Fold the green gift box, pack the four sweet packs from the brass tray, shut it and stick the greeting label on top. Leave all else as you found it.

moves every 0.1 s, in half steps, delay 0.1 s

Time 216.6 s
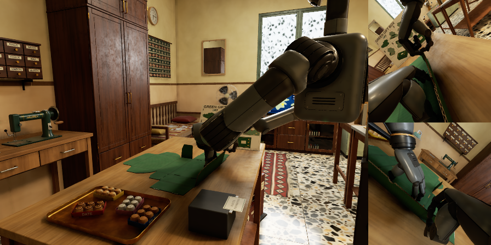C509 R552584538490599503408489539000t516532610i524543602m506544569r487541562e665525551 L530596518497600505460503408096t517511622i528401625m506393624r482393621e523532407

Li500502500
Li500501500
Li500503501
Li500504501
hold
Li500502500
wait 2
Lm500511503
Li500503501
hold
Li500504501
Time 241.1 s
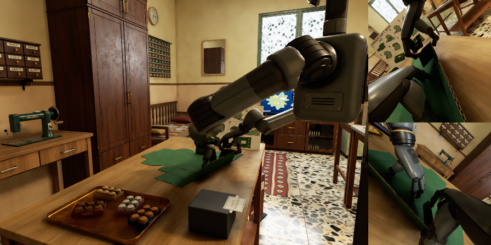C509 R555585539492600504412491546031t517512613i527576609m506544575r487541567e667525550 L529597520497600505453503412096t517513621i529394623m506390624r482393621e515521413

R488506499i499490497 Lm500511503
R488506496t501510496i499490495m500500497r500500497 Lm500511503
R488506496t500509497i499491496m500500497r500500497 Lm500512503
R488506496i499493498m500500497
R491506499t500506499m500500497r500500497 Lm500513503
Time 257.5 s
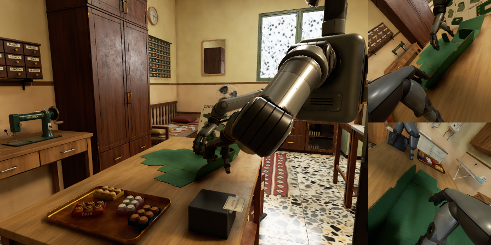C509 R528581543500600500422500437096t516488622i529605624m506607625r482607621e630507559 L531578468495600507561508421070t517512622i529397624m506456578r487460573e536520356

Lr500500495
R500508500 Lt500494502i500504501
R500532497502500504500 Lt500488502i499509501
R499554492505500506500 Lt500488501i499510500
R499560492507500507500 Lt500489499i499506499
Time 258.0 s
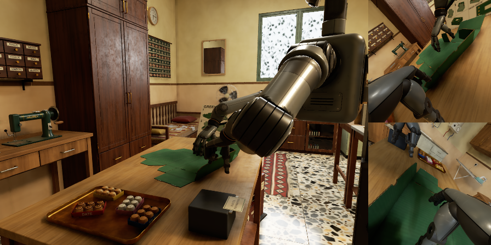C509 R527585542498600501422499437096t516488622i529605624m506607625r482607621e630508559 L531578468495600507561508421057t517504624i528406627m506456575r487460567e536520356

R497554493505500506500 L500510500t500491493i500503498
R500540497 L499534502502498501500t500495496i500505492
R501528498 L497554505t500497495i500502496
R502524501 L493554507502500501500t500499500i500502498
R502528501 L482542512t500493498i500504501m500500499r500500499
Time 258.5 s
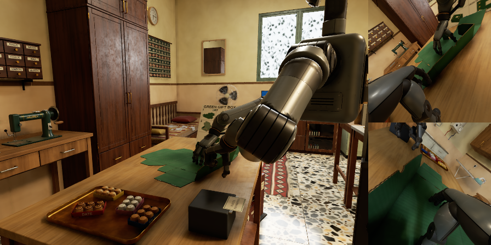C509 R527595541494600503422497437096t516488622i529605624m506607624r482607621e629514556 L531586469494600507562509422042t517493618i527413621m506456575r487460567e539524357

R500526500 L466520520498500499500t500499500i500501500m500499500r500499500
R502526501t501500500i500502499 L451500531497498498500t500497499i500504499m500500499r500500499
L443484538t500494500i499507499m500500497r500500497
Rt501501501i500503499 L446478545t500491500i499510499r500500497
Rt501502501m500502501 L456480555t500494500i499506500m500500497r500500497e466504547
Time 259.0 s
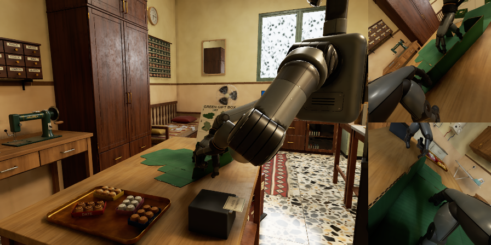C509 R526595541493600503422496437096t516486621i529604624m506606624r482607621e629515556 L521587476495600506562508422031t517486618i527421621m506456573r487460565e535527363

Ri500504499 L470486562i500501500m500500497r500500497
L486492561m500500497r500500497
Rt501503500i500499500m500503501 L498496558t500499500i500499500m500500497r500500497
L508502550t500497499i500501499m500500497r500500497
R503526502 L518506544m500500497
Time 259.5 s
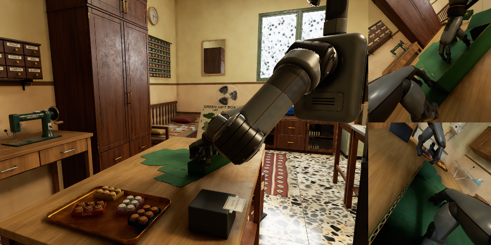C509 R526595541492600503422496437096t517486621i529604624m506606624r482607621e629515556 L517584490495600506562508422024t517481618i526427620m506456568r487460560e529531376

Rt502505502i500503499m500503501 L525506537t500497499i500501500m500500497r500499498
Rt502506502i500504498 L528506530t500499500m500500497
Rt502507502i500505498 L529506518m500499498r500499499
Rt502508502m500503501 L524504512t500501491i500501487m500500507r500501506
L511504508t500504498i501489500m500500510r500501509
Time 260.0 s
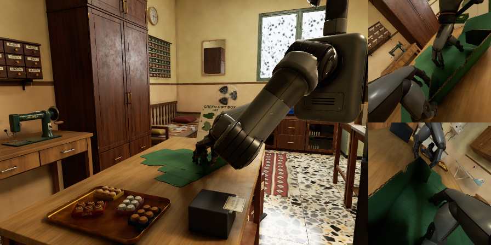C509 R527595541493600503423497437096t517487621i529604624m506607624r482607621e629515556 L525585497494600506562508422020t517479617i526428620m506456564r487459558e531536385

Rt502506501 Lt500508506i501492503m500500507r500501506
R500528497501502496500t501504500i500502499 Lm500500498r500499498
L494502501t500512504i501494500m500500502r500500502
Rt501504501m500501501 Lt500507497i501493498
L494504501i501493498
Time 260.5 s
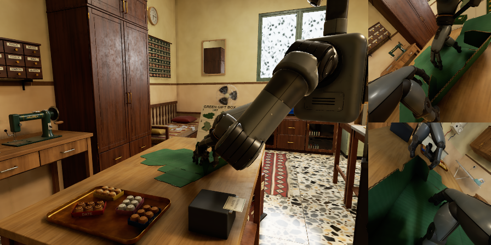C509 R527595541493600504422497437096t517488621i529603624m506608625r482607621e629515556 L526584498494600506562508422037t517490621i527418619m506456572r487460565e532537386

Rt502504501 Li501496499r500500501
Ri501505498
hold
Ri501506498 L497504505t500495493i500507493
R500528500i501506498 L496506509
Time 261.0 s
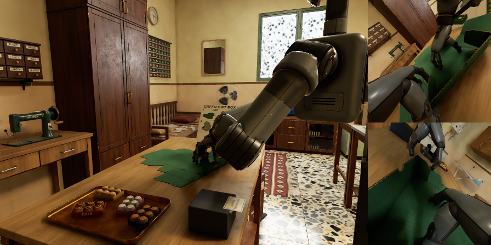C509 R527595541492600504422496437096t517487621i529604624m506607625r482607621e629515556 L526585498494600506562508422042t517492617i527413618m506456575r487460567e532537385

Ri500502499 L498506513t500495493i500507493
L498506513t500499499i500506497
Ri500498501 L498506513t500501502i500506498
L498506513t500501501i500501500
L498508513t500494498i500503499m500500499r500500499
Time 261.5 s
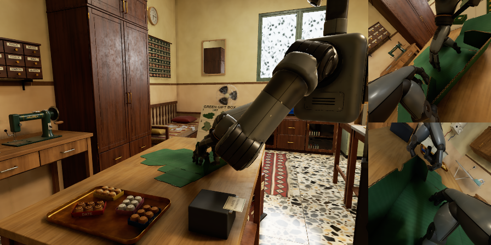C509 R527595541492600504423497437096t517487621i529607623m506607625r482607621e629515556 L527585500494600506562508422032t517489612i527424609m506456575r487460567e532538387

R502528501 L498508513t501488497i500506499m500500497r500500497e495498511
L498506513t501486497i499510497e495498511
L496506512m500500497r500500497
L498506513t500491496i499508497m500500497r500500497
L498506513t500492497i499508498m500500497r500500497
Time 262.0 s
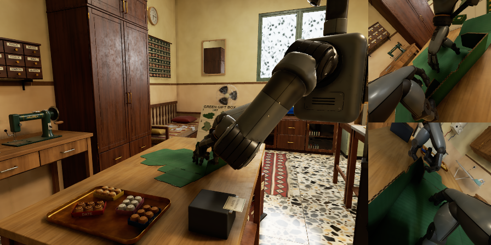C509 R527595541493600504423497437096t517488621i529606623m506607625r482607621e629515556 L527586503494600506562508422016t518476608i526433607m506456571r487460563e532539390

L498506513t500493497m500500497r500500497
L496508512i500505500m500500497r500500497
L496506512t500498500i500501501m500500497
Lm500500497r500499497
Lt500498501i500501501m500500497
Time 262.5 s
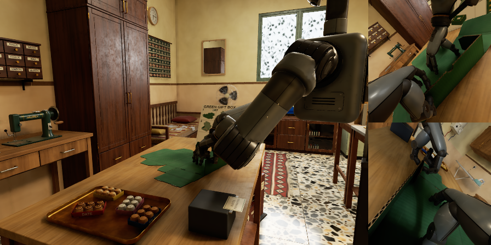C509 R527595541493600504423497437096t517488621i529606623m506608625r482607621e629515556 L528587505494600506562508422006t517471606i525439606m506456566r487460559e532540393

Lt500497500i500503500m500499498
Lr500499499
Lt500496499i500503499r500498499
Li500503500
R500528500 L493506503t500497500i500502500
